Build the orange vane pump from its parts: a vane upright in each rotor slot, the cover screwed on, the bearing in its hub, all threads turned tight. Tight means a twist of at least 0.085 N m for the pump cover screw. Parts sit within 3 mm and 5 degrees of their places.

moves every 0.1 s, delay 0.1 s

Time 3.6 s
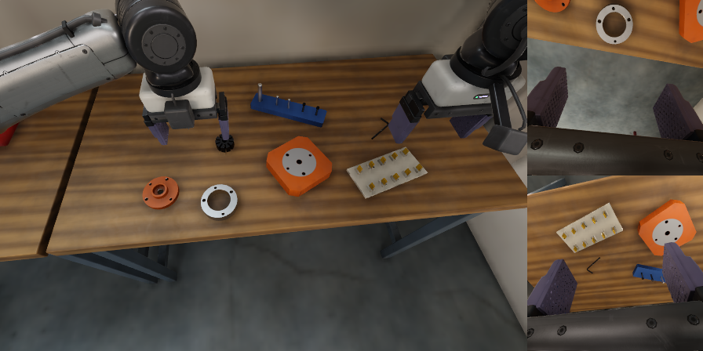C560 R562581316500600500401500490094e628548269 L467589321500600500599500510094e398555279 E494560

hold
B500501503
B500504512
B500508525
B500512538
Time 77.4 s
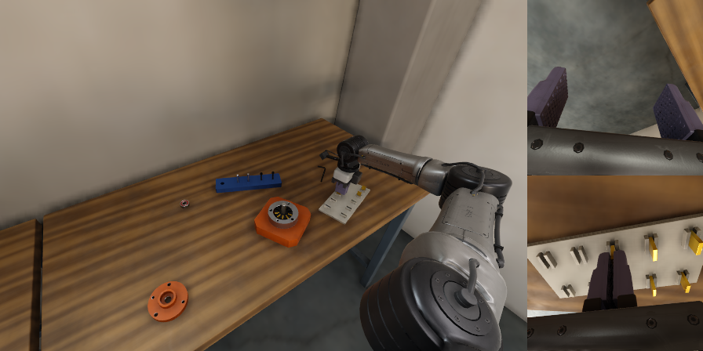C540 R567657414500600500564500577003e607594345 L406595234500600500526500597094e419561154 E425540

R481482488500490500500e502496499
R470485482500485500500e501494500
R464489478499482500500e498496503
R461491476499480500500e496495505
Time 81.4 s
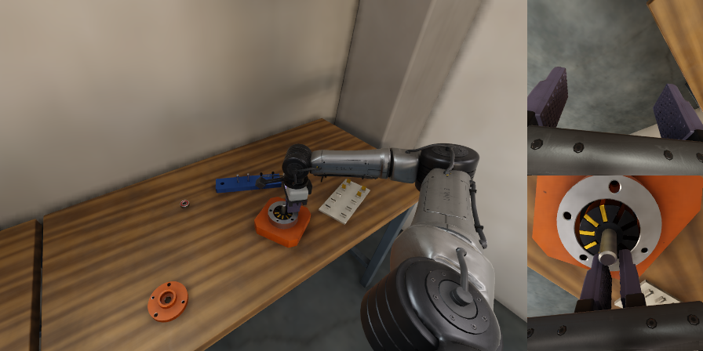C540 R521648385500600500488500599013e596588355 L406595234500600500526500597094e419561154 E425540

R535497517500513500500
R545503522500517500500e522505481
R551506524500520500500e523506479
R552508524500520500500e519507481
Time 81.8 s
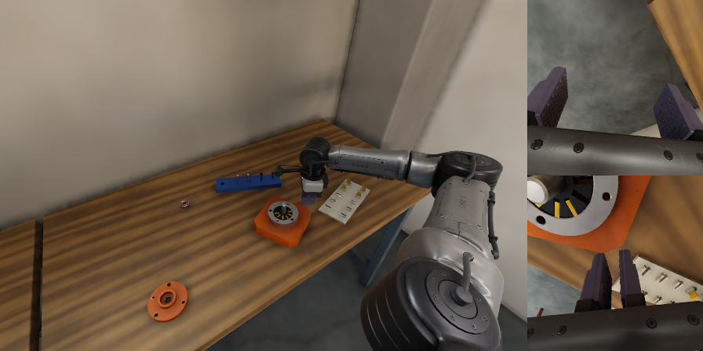C540 R538648394500600500510500600013e605590348 L406596234500600500526500597094e419561154 E425540

R552508525500520499500e516504484
R551508525500520500503e513504486
R551507525500520500500e511505487
R552507524500520500500e508504490
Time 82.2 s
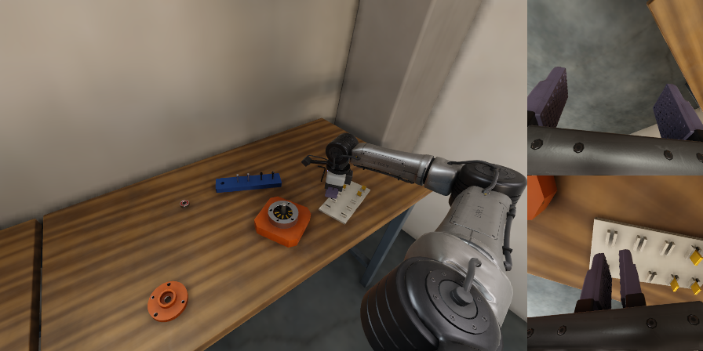C540 R559651404499600499538501593013e610592341 L406595234500600500526500597094e419561154 E425540

R551507524501520499500e505503494
R549507524501519499500e503502496
R539506519501515499500e500502500
R527504513500511500500e499501501
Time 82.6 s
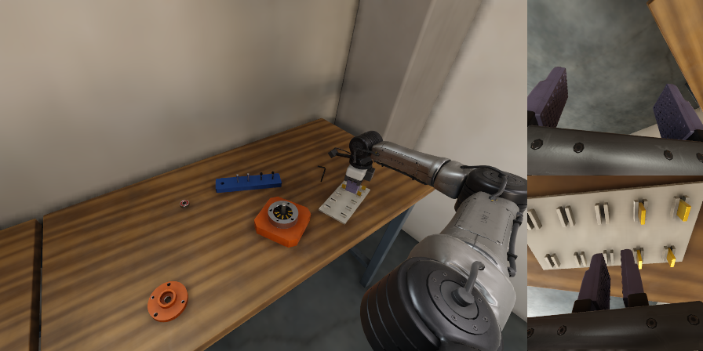C540 R579654413500600500561500580016e612593340 L406595234500600500526500597094e419561154 E425540

R513502507e499503500
Re499501501
hold
hold
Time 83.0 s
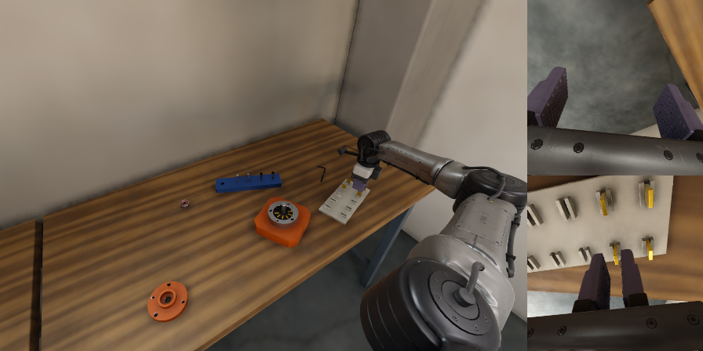C540 R582655415500600500564501577016e611593340 L406595234500600500526500597094e419561154 E425540

R499507500
R500513500
R500514500500501500500
R500511500
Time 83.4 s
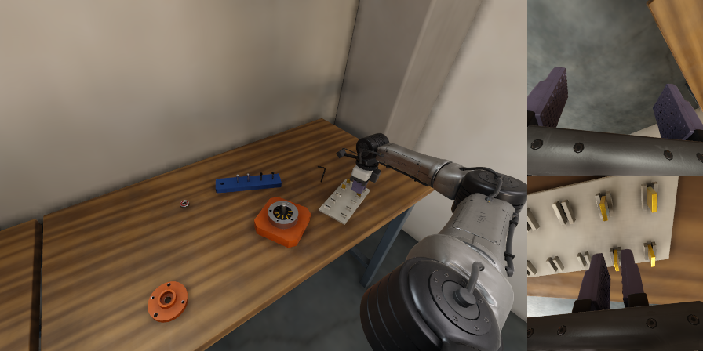C540 R582659415500600500565500576016e611594340 L406595234500600500526500597094e419561154 E425540

hold
R500502500
hold
R500500500500500500484
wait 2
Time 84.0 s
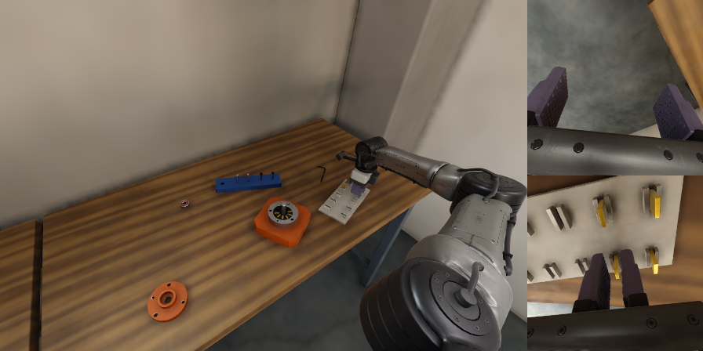C540 R582660415500600500565500576016e610595340 L406595234500600500526500597094e419561154 E425540

hold
hold
hold
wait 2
R500492500
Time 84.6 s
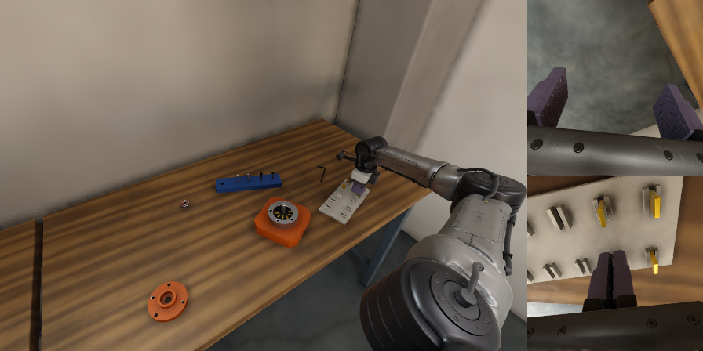C540 R582660415500600500565500576003e610595340 L406595234500600500526500597094e419561154 E425540

R498484500500501500500e503495497
R490480496500507500500e503495498
R480481492500515500500e502496499
R470484488500522500500e501498499
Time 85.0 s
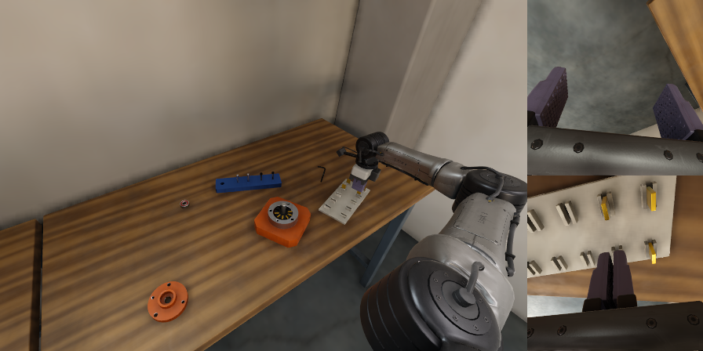C540 R580654414500600500570500572003e612593340 L406595234500600500526500597094e419561154 E425540

R464487485500527500500e498499503
R461490484500529500500e496499505
R460490484500529500500e495502505
R461490485500529500500
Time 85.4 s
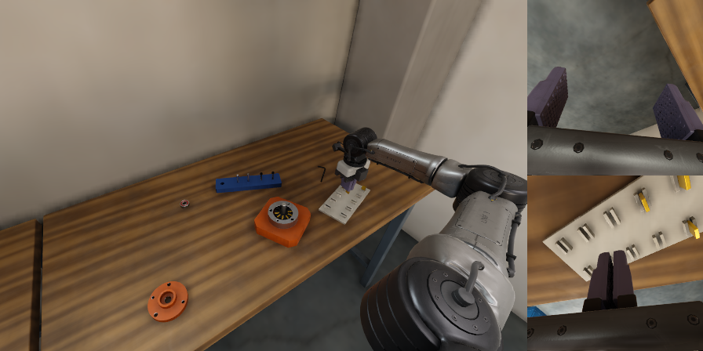C540 R565649408500600500591500541003e611593341 L406595234500600500526500597094e419561154 E425540

R461491485500529500500
R461491484499529500500
R461490484499529501500e489502511
R461490484500529501500e488504511
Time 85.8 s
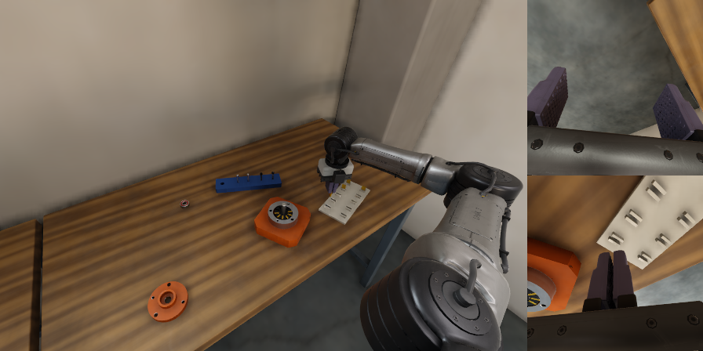C540 R549645401500600500600500501003e607593345 L406596234500600500526500597094e419561154 E425540

R461491484500529500500e485504513
R461491484500529500500
R461490485500529500500
R461492485500529500500
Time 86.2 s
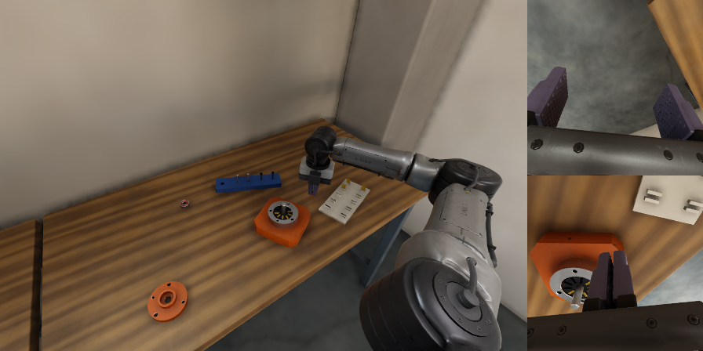C540 R533641395500600500592500460003e600593351 L406596234500600500526500597094e419561154 E425540

R463494485500528500500e479500516
R471500488500522501500
R481505492499515501500
R492505496499507500500
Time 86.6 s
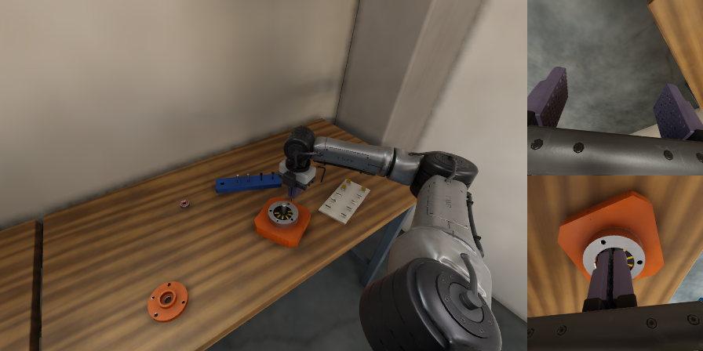C540 R519639389500600500573500431003e594593356 L406595234500600500526500597094e419561154 E425540

hold
R500500500
hold
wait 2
R500506500
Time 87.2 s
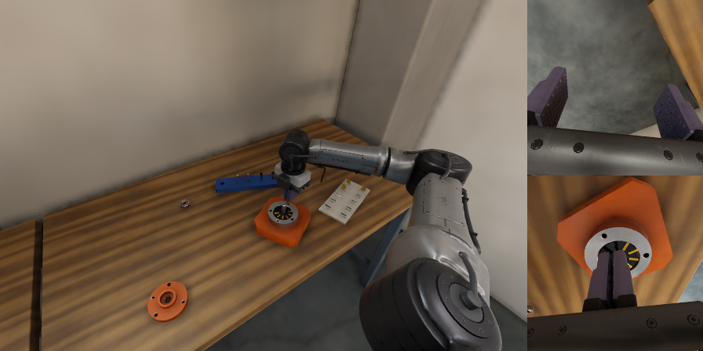C540 R518640389500600500570500429003e593592356 L406596234500600500526500597094e419561154 E425540

R501513500
R501516500500499500500
R501514500
R500512500
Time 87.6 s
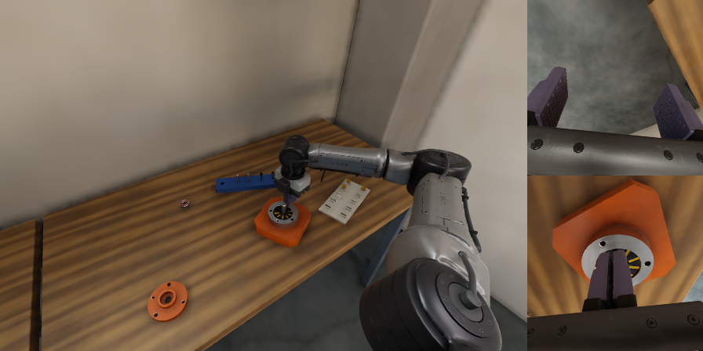C540 R518646389500600500571500430003e593592357 L406596234500600500526500597094e419561154 E425540

R500511500
R500512500500503500500e501504499
R501513499500505500500
R501510499
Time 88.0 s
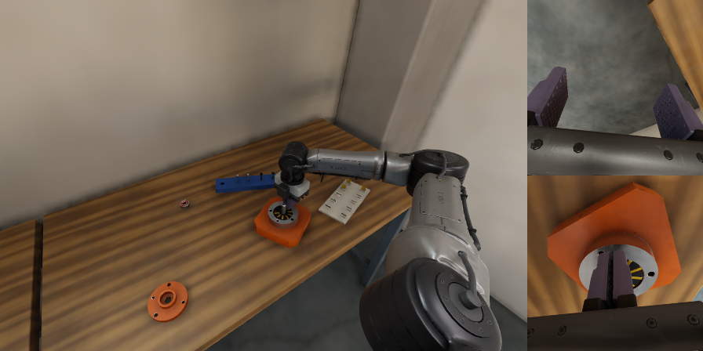C540 R518651389500600500568500427003e592593357 L406595234500600500526500597094e419561154 E425540

hold
hold
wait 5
R501500499500500500510
hold
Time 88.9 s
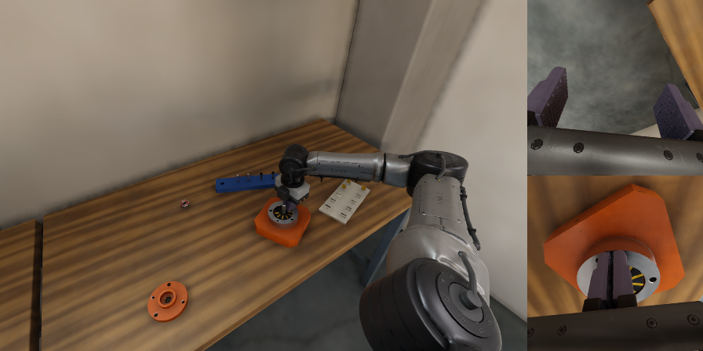C540 R518652388500600500568500426003e593593357 L406595234500600500526500597094e419561154 E425540

hold
R500500500
hold
hold
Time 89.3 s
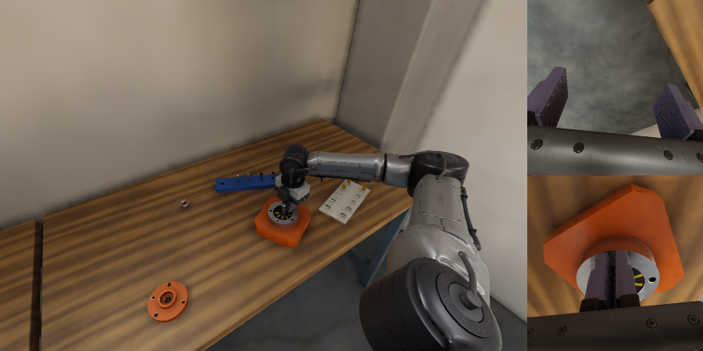C540 R518652388500600500568500426013e593593357 L406595234500600500526500597094e419561154 E425540

hold
hold
R500493500
R502486501500499500500
R509485506500493500500
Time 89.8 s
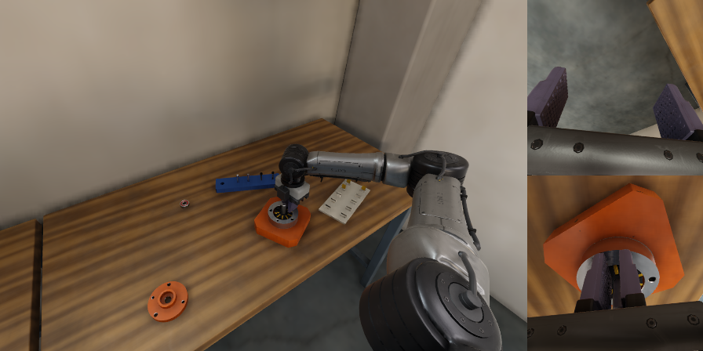C540 R518650388500600500568500427013e593593356 L406595234500600500526500597094e419561154 E425540

R518490512500484500500
R529497520500473500500e515502489
R538503526500465500500e515504488
R542507529500461500500e515501488
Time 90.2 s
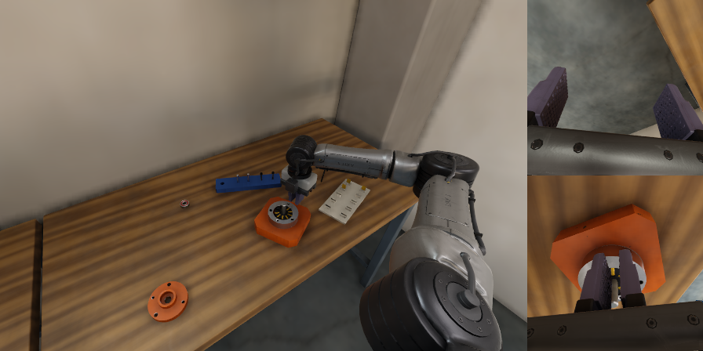C540 R527647394500600500585500448013e598593352 L406595234500600500526500597094e419561154 E425540

R543508529500459500500e513498490
R543507530500459500500e510498492
R543507530500460500503e508499493
R543508530501460500500e505498496
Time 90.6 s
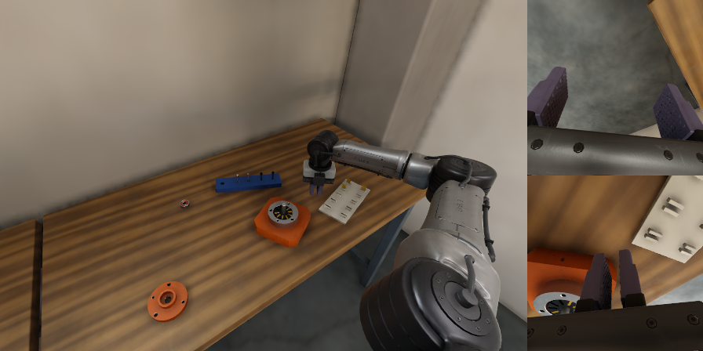C540 R545650407500600499600500502013e602593349 L406595234500600500526500597094e419561154 E425540

R543508529501459500500e503498498
R543508529501459500500e500498501
R541507528500462500500e496499504
R533506523500469499500e495500504
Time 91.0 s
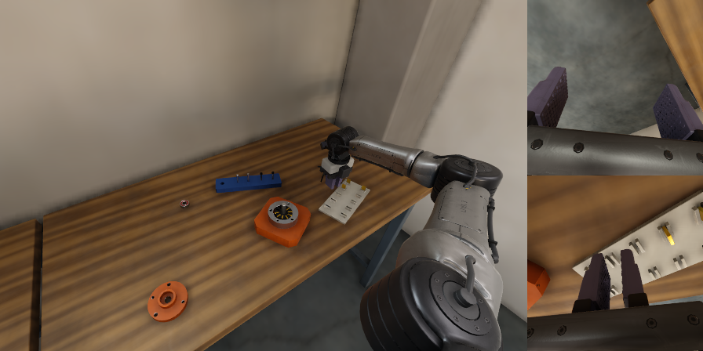C540 R563653419500600500583501556016e602592349 L406595234500600500526500597094e419561154 E425540

R522504516501478500500
R511502508501488500500
hold
hold
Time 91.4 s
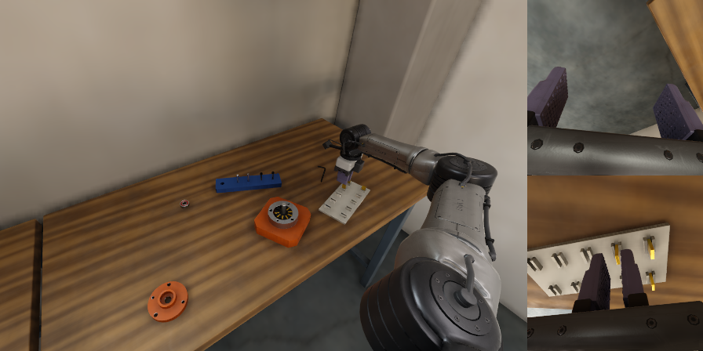C540 R571654424500600500565500576016e601592350 L406595234500600500526500597094e419561154 E425540

hold
hold
R500507500500499500500
R500514500
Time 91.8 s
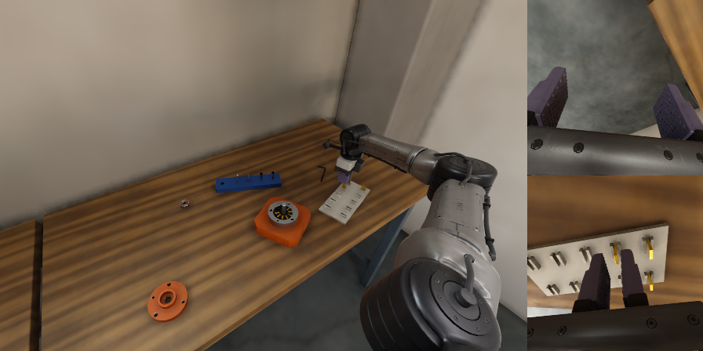C540 R571655424500600500565500576016e601592350 L406595234500600500526500597094e419561154 E425540

R500515500
R500511500
hold
R500502501
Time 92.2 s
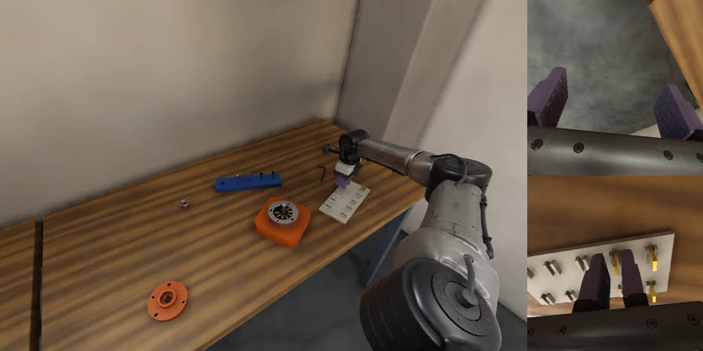C540 R571660424500600500564500576016e600593351 L406595234500600500526500597094e419561154 E425540

hold
R500500500500500500484
hold
hold
hold
